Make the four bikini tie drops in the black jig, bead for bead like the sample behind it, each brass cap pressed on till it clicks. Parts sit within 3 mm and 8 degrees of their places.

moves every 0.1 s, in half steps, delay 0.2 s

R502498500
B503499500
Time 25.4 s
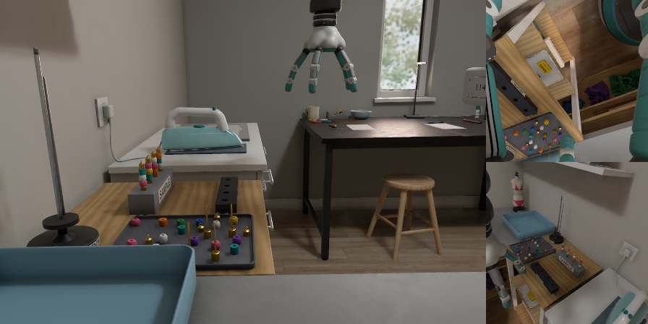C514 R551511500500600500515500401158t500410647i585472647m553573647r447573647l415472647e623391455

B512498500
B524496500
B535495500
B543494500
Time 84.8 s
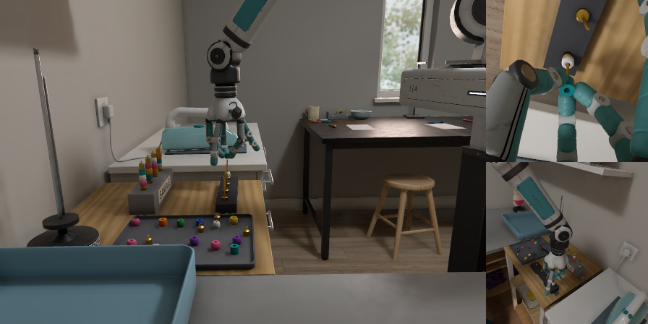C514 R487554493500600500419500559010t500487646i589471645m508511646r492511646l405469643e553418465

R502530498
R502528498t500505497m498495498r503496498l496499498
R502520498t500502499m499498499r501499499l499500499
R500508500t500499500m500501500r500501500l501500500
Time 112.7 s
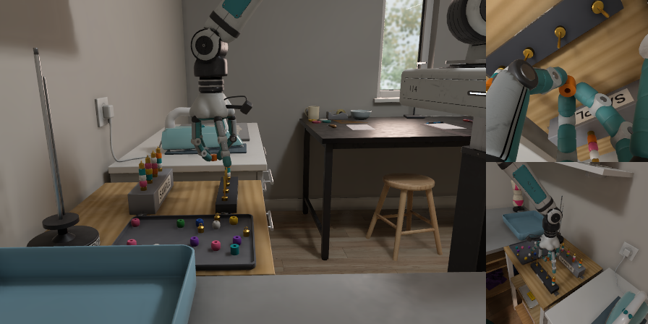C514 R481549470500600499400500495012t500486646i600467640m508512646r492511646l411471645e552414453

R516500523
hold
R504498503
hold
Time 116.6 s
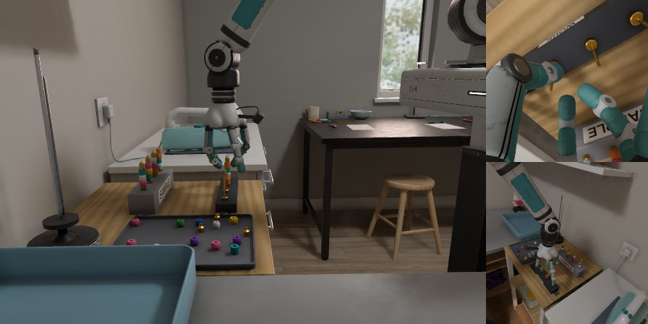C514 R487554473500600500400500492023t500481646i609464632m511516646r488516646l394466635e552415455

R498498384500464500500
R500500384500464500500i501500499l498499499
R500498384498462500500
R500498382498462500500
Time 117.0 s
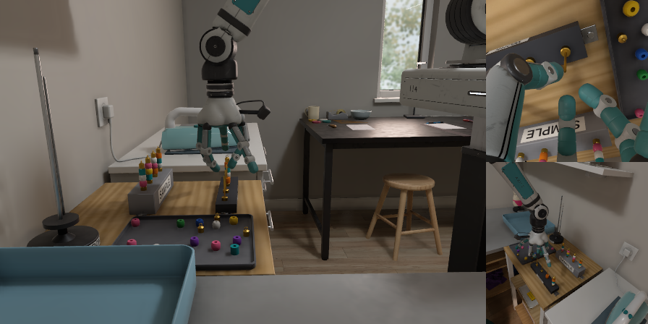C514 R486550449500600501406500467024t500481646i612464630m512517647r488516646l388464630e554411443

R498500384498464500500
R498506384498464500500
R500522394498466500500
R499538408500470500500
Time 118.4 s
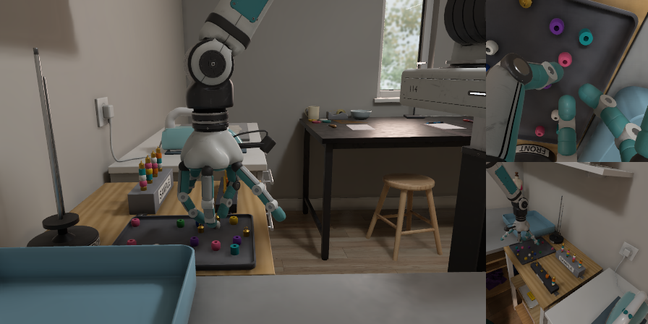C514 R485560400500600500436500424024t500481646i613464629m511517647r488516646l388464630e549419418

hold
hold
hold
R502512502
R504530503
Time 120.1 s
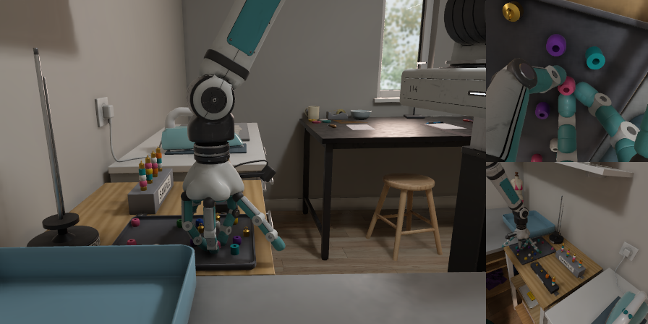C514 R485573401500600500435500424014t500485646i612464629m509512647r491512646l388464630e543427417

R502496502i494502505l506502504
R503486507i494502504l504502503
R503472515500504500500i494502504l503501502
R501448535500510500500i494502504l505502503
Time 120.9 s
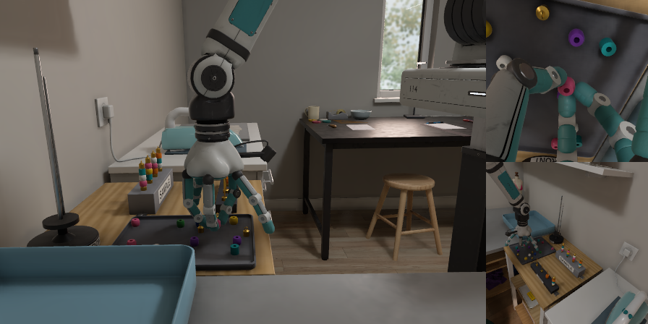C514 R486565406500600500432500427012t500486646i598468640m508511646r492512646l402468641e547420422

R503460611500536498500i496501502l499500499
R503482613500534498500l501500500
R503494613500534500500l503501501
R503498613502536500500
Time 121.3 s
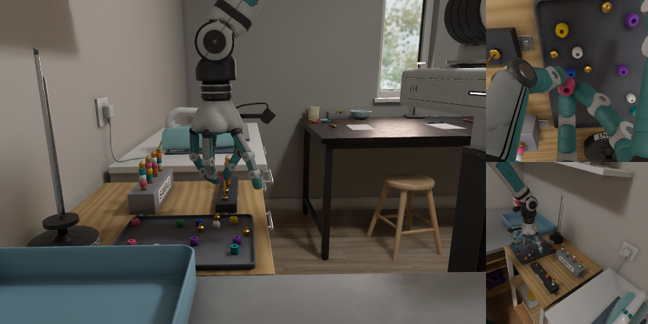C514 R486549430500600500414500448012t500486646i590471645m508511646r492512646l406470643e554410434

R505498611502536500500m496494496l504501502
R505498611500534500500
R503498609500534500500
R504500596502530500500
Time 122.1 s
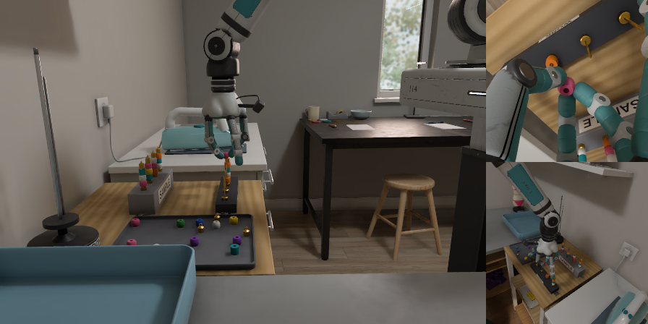C514 R487549476500600499400500495012t500486646i589471645m508511646r492511646l411471645e555412456

R502498502
hold
hold
hold
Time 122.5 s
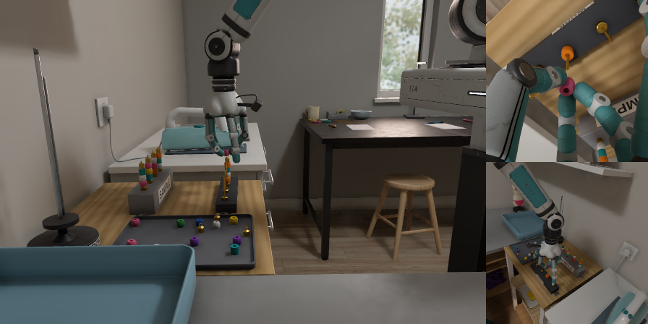C514 R487548480500600500400500500012t500486646i589471645m508511646r492511646l411471645e555413458

hold
R502498498
R503500496
hold
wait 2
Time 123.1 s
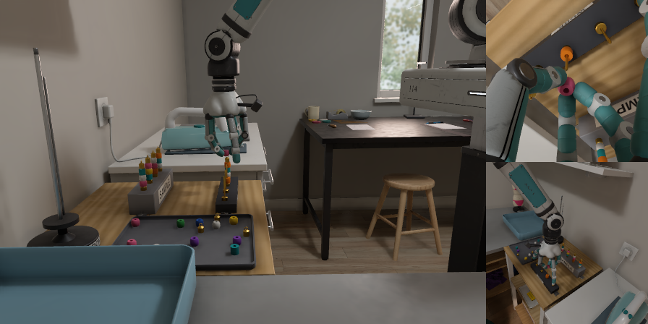C514 R487549480500600500400500500012t500486646i589471645m508511646r492511646l411471645e555413457

R502508500
R502518500
R502520500
R502518500
R502516500
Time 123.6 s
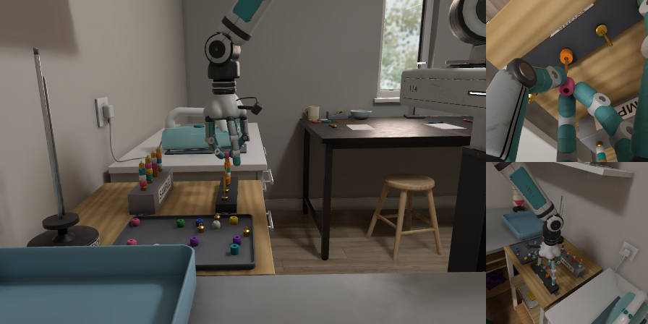C514 R487551480500600500400500500012t500486646i589471645m508511646r492511646l411471645e554414458

R502518500
R502522500
R502526500
R502528500
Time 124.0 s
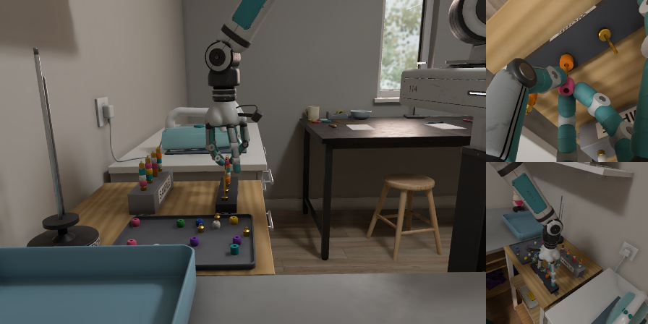C514 R487555480500600500400500500012t500486646i589471645m508511646r492511646l411471645e552416458

R502528500t500505497m497496497r502497498
R502520500t500502499m499499499r501499499
R502510500t500499500m500501500r500501500
hold
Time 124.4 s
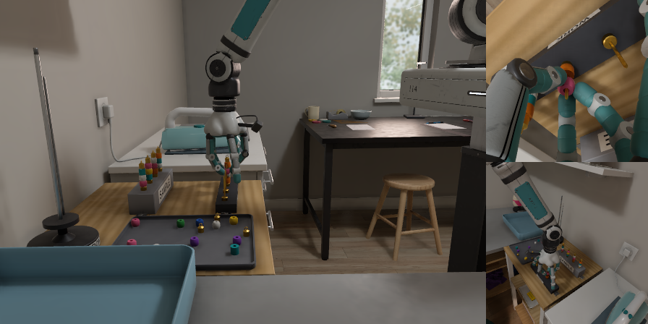C514 R487561480500600500400500500012t500486646i589471645m508511646r492511646l411471645e549420459

Rt500499500m501500500r499501500
R502498498t500499500m501501500
Rt500497500m502502500r498502500
Rt500498500
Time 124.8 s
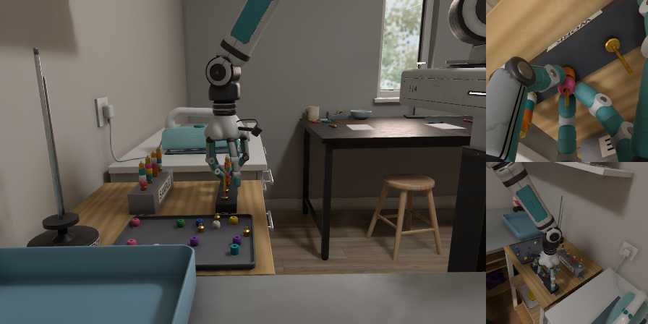C514 R487563480500600500400500500015t500484646i589471645m509513646r491513646l411471645e548421460

R500488498i510497495m502503500l490497495
R499474496t500499500i513496492r499502500l485495491
R496454479500494500500i513496492l483494489
R488436457498490500500i513496491l486496489
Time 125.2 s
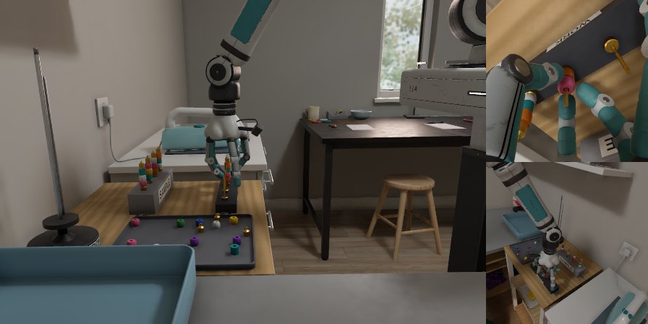C514 R487562479500600500400500500020t500482646i591470644m511515646r489514646l409470645e549420459

R477440430500484500500t500500501i510497493r500500501l491497492
R469460406500480500500i508497493
R466482392500476500500l495498496
R463492387500476500500i503499497
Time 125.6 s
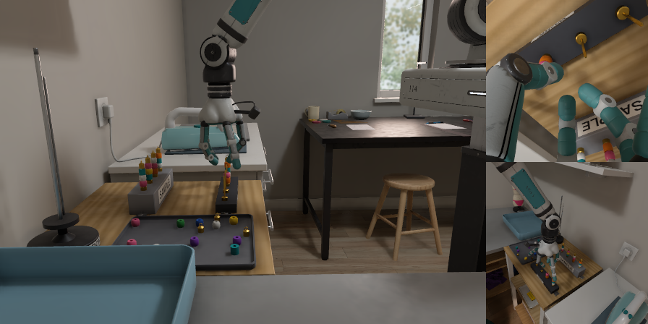C514 R484551471500600500400500493023t500481646i608465633m512516646r489516646l392465634e552414453

R463498385498474500500l496499496
R463498387498474500500
R465500387500474500500l499500499
R463498387500476502500
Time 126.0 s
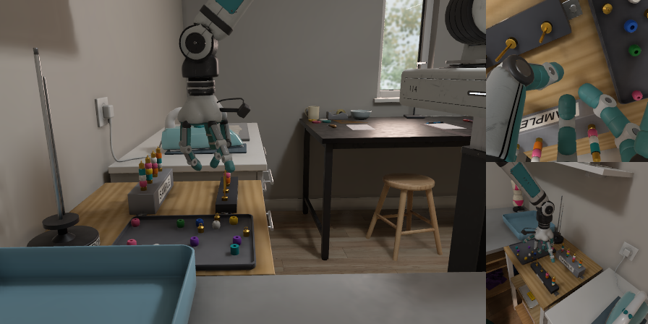C514 R476549446500600500403500474023t500481647i612463629m512516646r489516647l389464630e549415442

R463502387498476502500
R463506387498474500500
R467524396498476500500
R471544409500480502500
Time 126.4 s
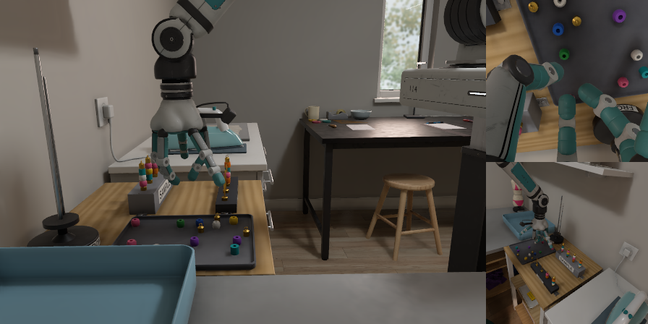C514 R467549421500600500410500457023t500481647i613463629m512516646r489516647l388464629e545421430

R478546433500484502500
R486534457498490502500
R494518480498496502500
hold
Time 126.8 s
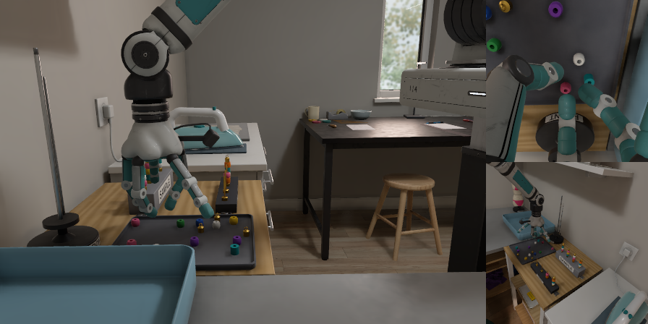C514 R461557401500600501418501443023t500481647i613463629m512516646r489516647l388464629e540432419

hold
hold
hold
hold
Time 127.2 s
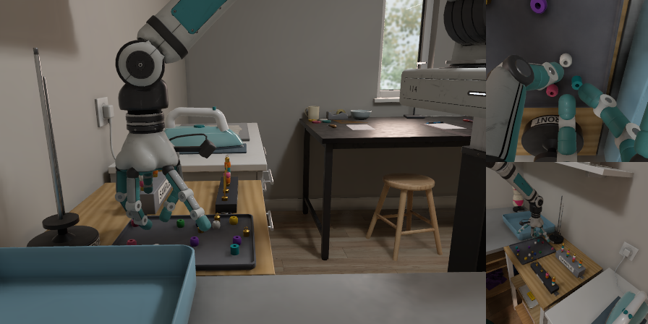C514 R460559398500600500419500441023t500481647i613463629m512516646r489516647l388464629e539435418

R501498504
hold
R501498504
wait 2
R502512502
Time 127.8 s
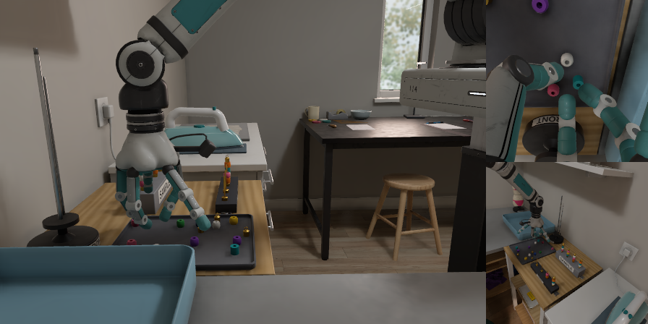C514 R459559398500600500419500441023t500481647i613463629m512516646r489516647l388464629e539435418

R502530502500502500500
R502544502
R504546501
R504538501
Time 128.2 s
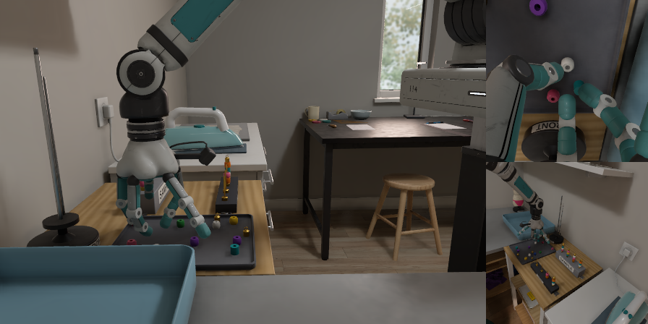C514 R459563398500600500419500442023t500481647i613463629m512516646r489516647l388464629e538437418

R502528502t500502500m499499500r501498500
R502518502t500506500m497496500r503496500
R502508502r503495500
Rm497496500
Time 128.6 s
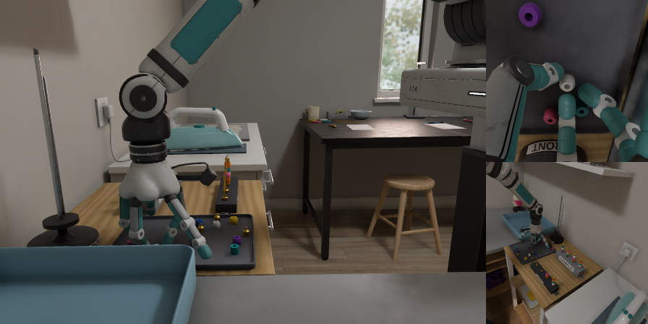C514 R460572398500600500418500442021t500482647i613463629m511516646r489515647l388464629e535443417

Rt500503498i499500501m499498499r502497498
Rt500506496i496502504m497496497r503496496l504501503
Rt500507496i494502505m497496497r504495497l506502505
Rt500507496i494502505m497496497r504495497l506502505
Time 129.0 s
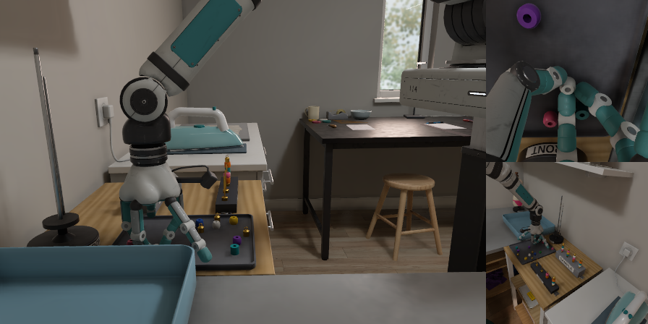C514 R460573398500600500418500442013t500486647i613463629m509513647r491512647l388464629e535443417

Rt500508496i494502505m496495497r504494497l506502505
R502496502i494502505r504494496l506502505
R504488511500502500500i494502504l506502504
R508476522500506500500i494502504l506502504
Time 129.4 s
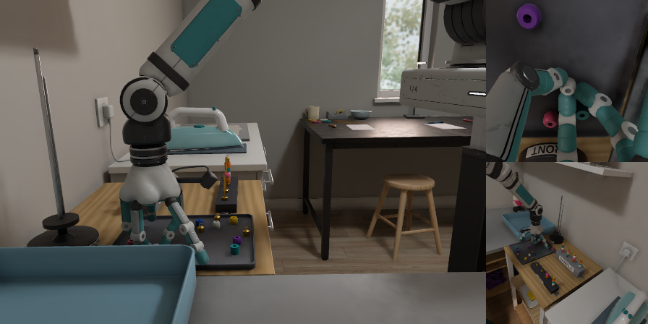C514 R460573398500600500418500442011t500488646i605466636m509512646r492511646l395466636e535443417

R514454541500510500500i494502504l506502504
R521434559500512500500i493502504l507502504
R526420578500516500500i493502504l507502504
R531420592500520498500l507502504
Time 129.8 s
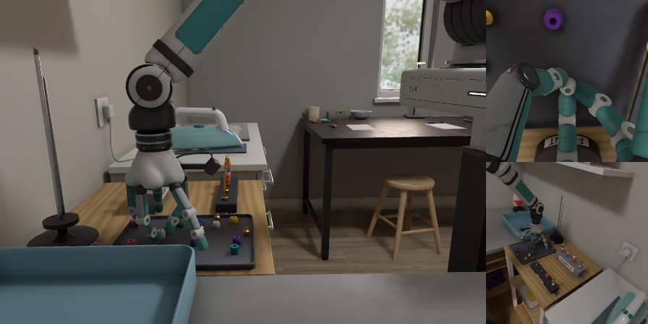C514 R462566405500600500415500447011t500488646i598468641m509512646r492511646l402468641e537438420

R534434598500520498500i496502502l505502503
R534452598500520500500
R534472598500520500500i497501501
R536488599500522498500
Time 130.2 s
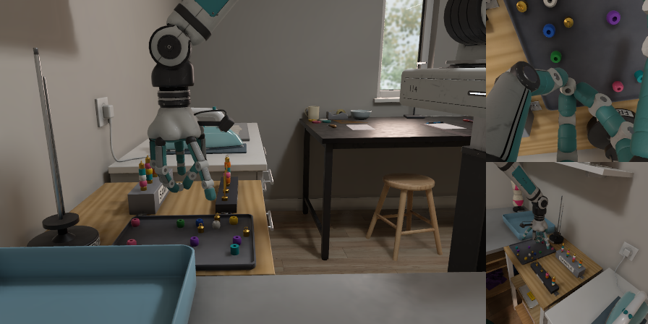C514 R467552421500600500410500457011t500488646i592470644m509512646r492511646l409470644e544422430

R534496598500522498500
R534498598500520500500
R534498598500520500500
R534498596502520500500
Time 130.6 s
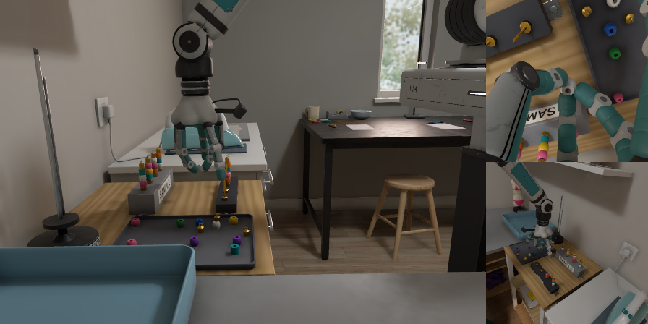C514 R475548445500600500403500474011t500488646i589471645m509512646r492511646l411471645e549416440

R534498596502520500500
R533498594500520498500
R529500581500518498500
R524500566502514500500
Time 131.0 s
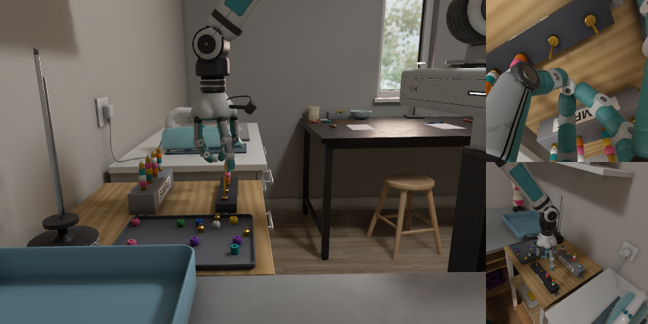C514 R482548466500600500401500489011t500488646i589471645m509512646r492511646l411471645e552413450

R518498544502510500500
R511496527500506500500
R506498511
hold
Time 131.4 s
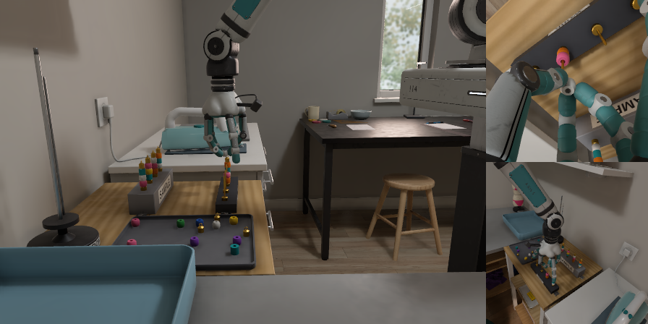C514 R487548479500600500400500499011t500488646i589471645m509512646r492511646l411471645e555413457

R502498500
hold
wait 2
R503498496t500507496m496494496r503494496
hold
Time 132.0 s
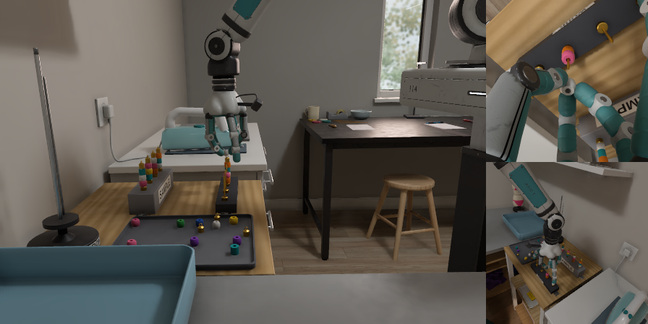C514 R487548480500600500400500499011t500488646i589471645m509512646r492511646l411471645e555413458

hold
hold
R502510500
R502520500
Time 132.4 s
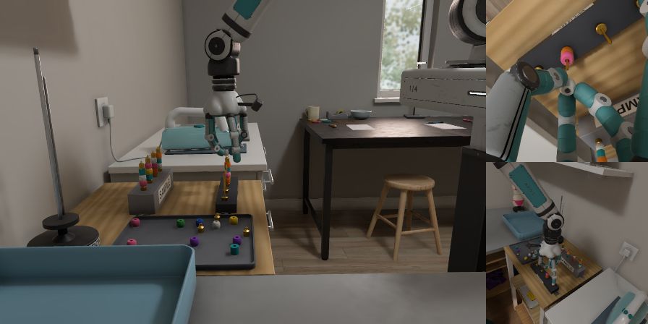C514 R487548480500600500400500499011t500487646i589471645m508512646r492511646l411471645e555413458

R502522500
R502518500
R502518500
R502518500
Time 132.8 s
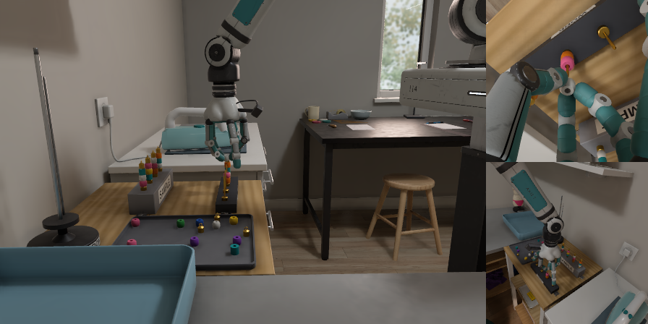C514 R487552480500600500400500499011t500487646i589471645m508512646r492511646l411471645e553415458

R502522500
R502524500t500506497m497496498r502496498
R502518500t500502499m499499499r501499499
R500508500t500499500m500501500r500501500
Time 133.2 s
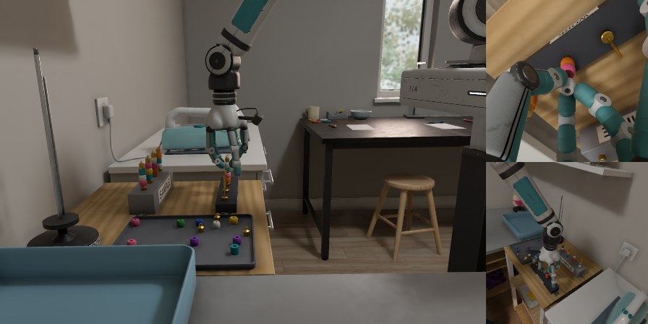C514 R487556480500600500400500499011t500487646i589471645m508512646r492511646l411471645e551417459

hold
R502500498t500499500m501500500r499500500
Rm501501500r499501500
Rt500497500m502502500r498502500
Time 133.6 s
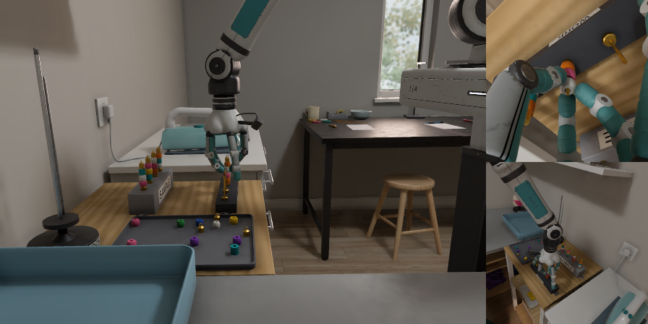C514 R487559480500600500400500499014t500486647i589471645m509513646r491512646l411471645e550419459

hold
R501488494500498500500t500497500i507498497l493498496
R500472488500494500500t500498500i515495491r499501500l487496492
R497456465500484500500t500498500i516495490r499501500l487496492
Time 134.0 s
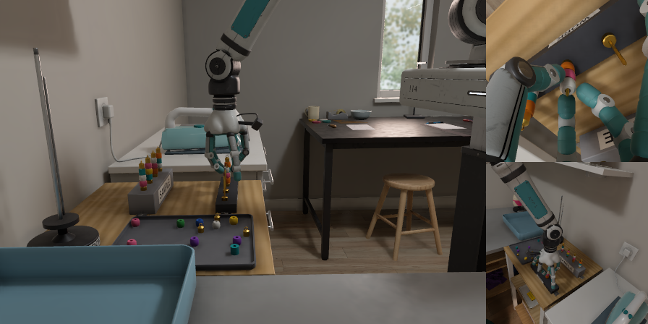C514 R487559480500600500400500499019t500483647i589471645m511514646r489514646l410471645e550419459

R491446439500472500500t500501500i517494487m500500501r500500501l482494487
R486456414500458500500t500502499m499500500r501500500
R484478395500448500500t500505498i504499497m498497499r503497499l495498496
R482492384500442500500t500499500i503499498m500499500r501500500l497499497
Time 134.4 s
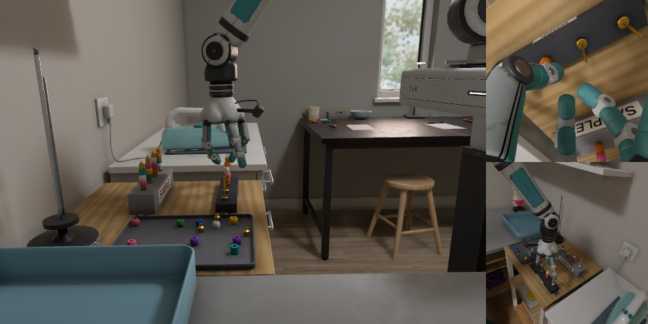C514 R485550470500600500401500483021t500482646i608465633m511515646r489515647l392465634e553414454

R480496382500442500500t500502499i501500500m499498499r501498499l499500499
R482502384498442500500t500498502i501500499m500500501r499501501l498499498
R482510384498442500500t500499501
R484528393498448502500i501499498
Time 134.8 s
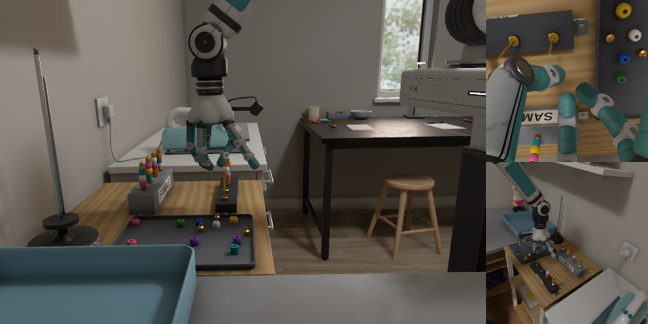C514 R482548448500600501415501448017t500484646i613463629m510513646r490513646l388464630e552412442

R485546408500454502500i504499496
R491546433500466500500i504499496
R494534458498478500500
R498516481498490502500
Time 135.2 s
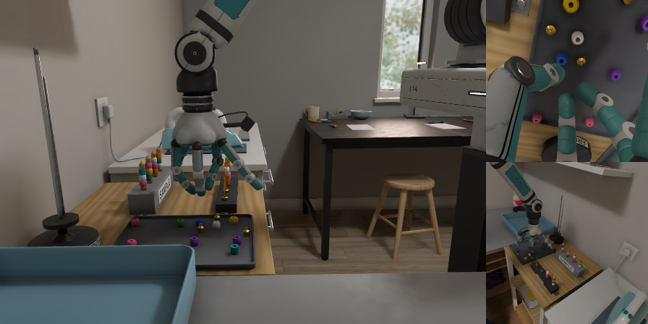C514 R477556423500600501444501417018t500483647i610464632m510514647r490514647l387463629e548418431

hold
hold
hold
R502500502
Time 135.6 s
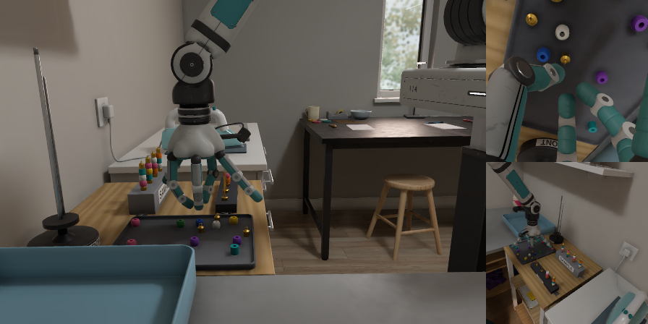C514 R477559419500600500450500413018t500483647i610465632m510514647r490514647l387463629e545421428

hold
hold
R501500504
hold
hold
